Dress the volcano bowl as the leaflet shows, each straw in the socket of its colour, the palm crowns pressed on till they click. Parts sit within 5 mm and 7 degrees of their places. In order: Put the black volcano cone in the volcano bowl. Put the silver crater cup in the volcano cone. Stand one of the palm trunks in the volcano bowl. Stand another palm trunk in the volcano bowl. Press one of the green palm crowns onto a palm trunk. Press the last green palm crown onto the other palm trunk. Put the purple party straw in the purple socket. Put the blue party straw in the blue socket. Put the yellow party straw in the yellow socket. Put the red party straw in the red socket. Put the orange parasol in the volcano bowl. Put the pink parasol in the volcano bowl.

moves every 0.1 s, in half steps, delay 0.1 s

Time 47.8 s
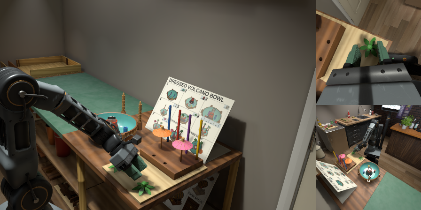C522 R496646448571567479471501404044e414559412

R500500500
hold
R506506501
R513516499
R519526498500500502486
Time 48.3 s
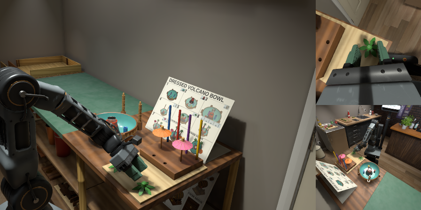C522 R496647448571567479471501404044e414559412

R521530496
R520530494
R515524495
R509516498
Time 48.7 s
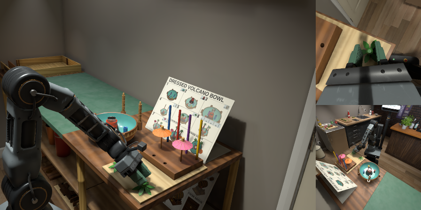C522 R501653447571568479471500404030e421559418

hold
hold
R500500500
R500500500500500500470
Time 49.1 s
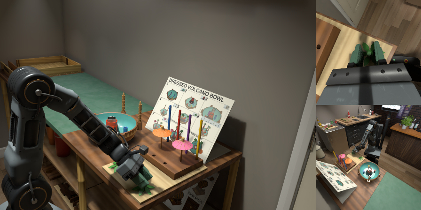C522 R502655447571568479471500404030e422560418

hold
hold
hold
hold
hold
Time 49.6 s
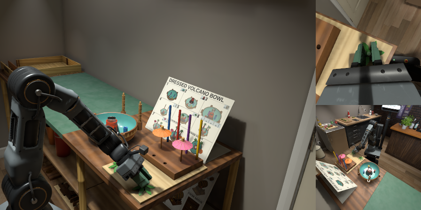C522 R501655446571568479471500404017e422559418

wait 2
R500492500
R500480500
R500462510500498500500
R498446528500496500500
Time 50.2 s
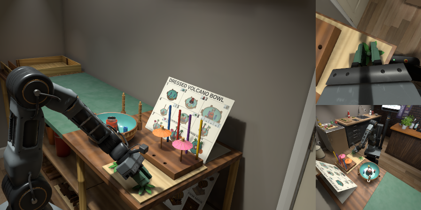C522 R501653446571568479471500404017e421559417

R497434553500492500500
R495432573500488500500
R494434587500482500500
R493438591500476500500
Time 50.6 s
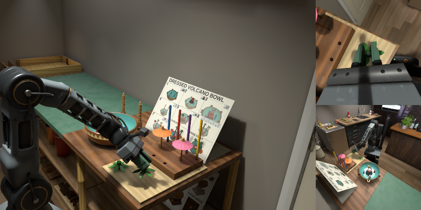C522 R500638459572567484478500402017e416559414

R493440594502470500500
R494442597502466500500
R494444599500464500500
R492450596500464500500
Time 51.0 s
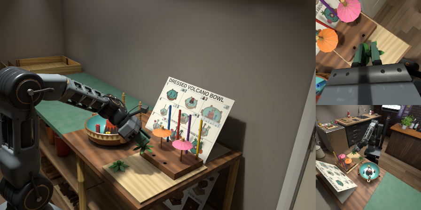C522 R499627476574568498496501400017e416559415

R491452592500462498500
R491454590502462498500
R493454593502462500500
R493456594500462500500
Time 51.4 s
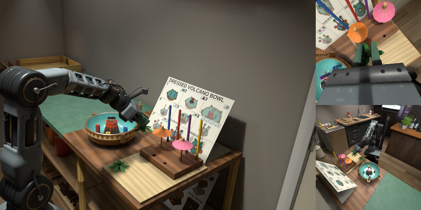C522 R497617496572567517523500403017e418559418

R490458598500462500500
R489458602502464500500
R490458604502466500500
R490462604500468498500
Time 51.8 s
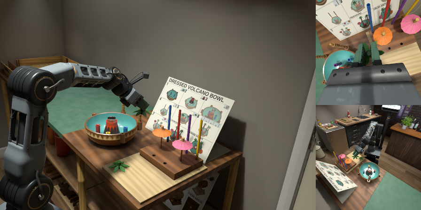C522 R495607517565568536548501412017e421560426

R490468606500472498500
R490476606502476500500
R490492596502482500500
R492512576500490500500
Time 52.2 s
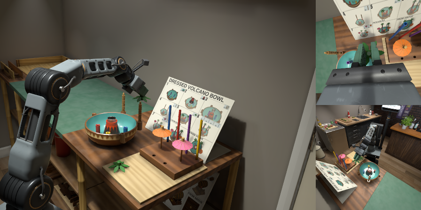C522 R492600541555567549566501425017e428567442

R496528550500496500500
R501534527
R500528508
hold
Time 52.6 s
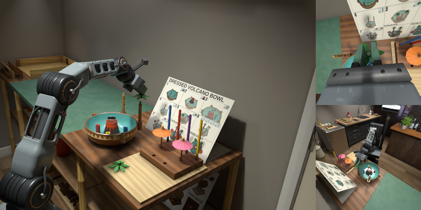C522 R491605551554567551568501427017e429570448

hold
hold
R500504498502498500500
R498508498
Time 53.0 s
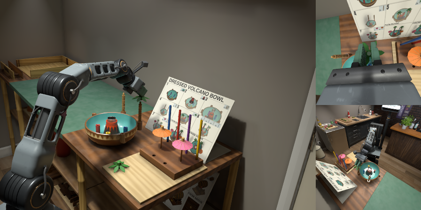C522 R491606551554567551568501427017e429570448

R498512498500500498500
R498512500
R500516500500500500500
R500518498
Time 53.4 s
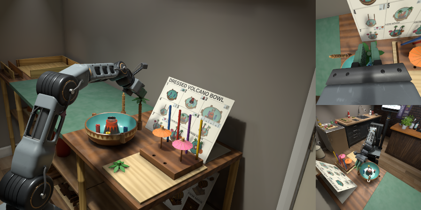C522 R490609550554567552569501427017e429569447

R500518500
R500516500
R500516500
R500514500
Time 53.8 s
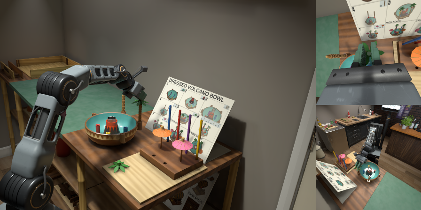C522 R490612550554567552569501427017e429569447

hold
hold
R502506502
R502500502
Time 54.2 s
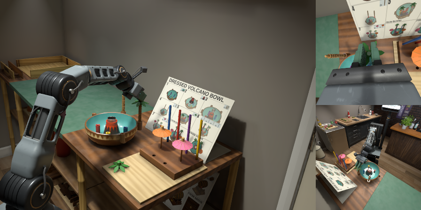C522 R490612550554566552569501427017e429569447

R502494500
R502492500
R500492500
hold
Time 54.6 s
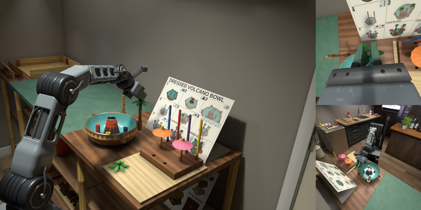C522 R490611550554567552569501427017e429570447

hold
hold
R500502500
R500506500
hold
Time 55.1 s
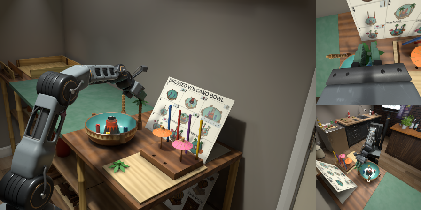C522 R490611550554567552569501427017e429570447

R500504500500500500520
hold
hold
hold
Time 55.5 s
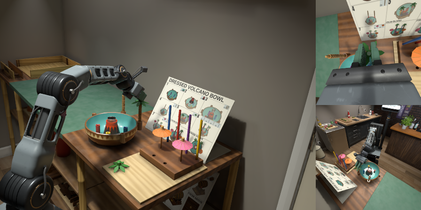C522 R490612550554567552569501427024e429570447

hold
hold
R500498498
R493484492
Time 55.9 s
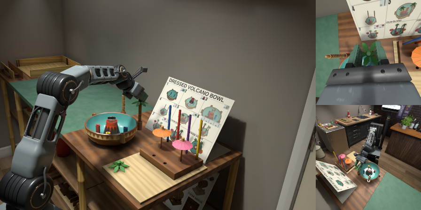C522 R490612550554567552569501427037e429570447

R487468485500500500507
R479458475
R475462464500502500500
R470484441500508500500
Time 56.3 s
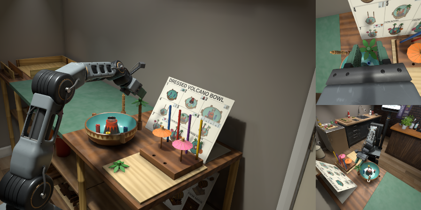C522 R487606546554567552569501427044e427567444

R466508419500514500500
R467528405500522500500
R468540399500530500500
R469548402500536500500
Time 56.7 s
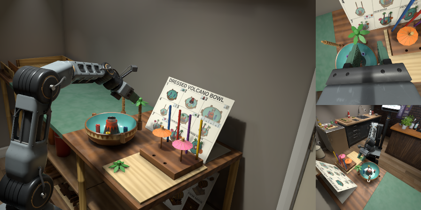C522 R479609527561566543557501418044e419561427

R473550404500540500500
R476552409498540500500
R478552412498540500500
R477556414500540500500
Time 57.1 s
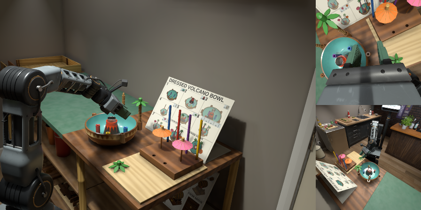C522 R475618509570566527536501407044e416559419

R478560410500542500500
R478566408500538500500
R480572408498534500500
R486572419498526500500
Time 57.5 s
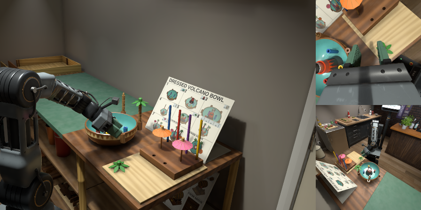C522 R470631490575566508509501400044e414559414

R493570437500518502500
R502558460500510502500
R506542481
R506522493
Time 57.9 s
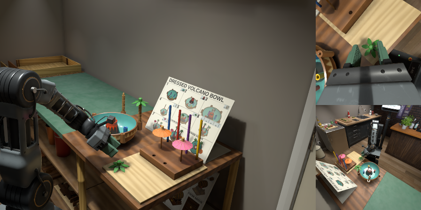C522 R469644479575566499498501400044e414559414

R502508498
hold
hold
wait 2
R508510500
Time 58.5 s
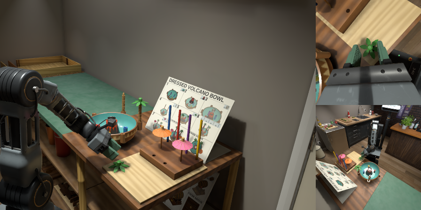C522 R470646478575566499498501400044e414559416

R515522499500502500486
R518530500
R518530500
R516528499
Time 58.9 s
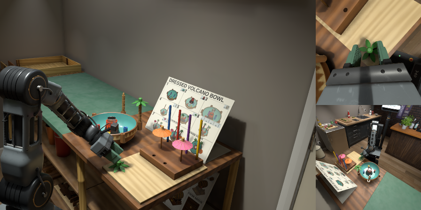C522 R473651478575566498497501400044e416559420

R513522499
R506512499
hold
hold
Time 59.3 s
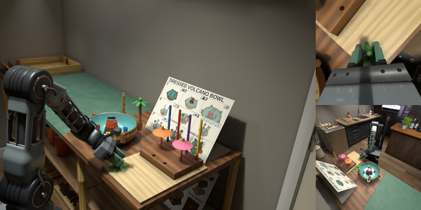C522 R475655478575566498497501400030e418560424

R500500500498500500470
hold
R502500500500500500500
hold
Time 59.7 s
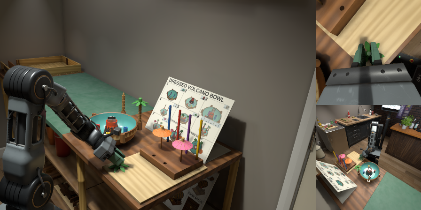C522 R475654478575566498497500400017e418560424

R500496500
R500486500
R500470502
R496448507500498500500
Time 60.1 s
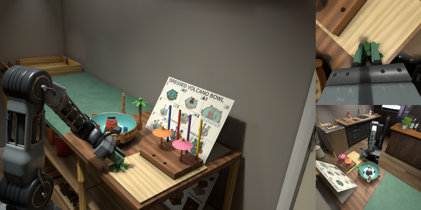C522 R475653478575566498497500400016e417560423

R492430519500494500500
R486418538500490500500
R482416556500484500500
R479422573500478500500
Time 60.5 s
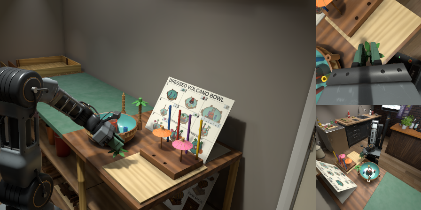C522 R473638484575566502502500400016e414559415

R477430583500474500500
R479440590500470500500
R480444594500464500500
R482450594500462498500
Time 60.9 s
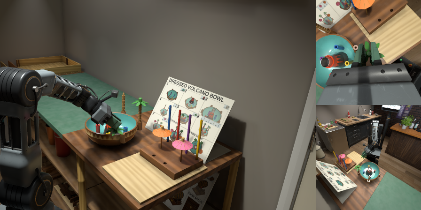C522 R468623502573566516522500402016e414559416

R484456595500462498500
R486460595502464500500
R488462596502462500500
R490466596500462500500
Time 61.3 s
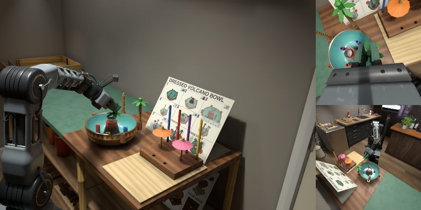C522 R465614521566566535547500412016e415559422

R494468599500462500500
R497470604502462500500
R498470606502464500500
R502472607502466500500
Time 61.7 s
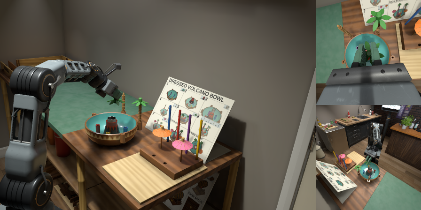C522 R463607542554566552569500427016e418562433

R508476608502470500500
R512482609502474498500
R515490605500480498500
R518502592500486500500
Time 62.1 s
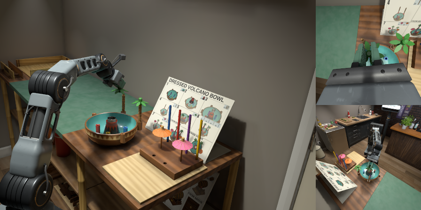C522 R464602568542566562583500444016e423573454

R517512573502492500500
R513522544
R508526520
R505518505
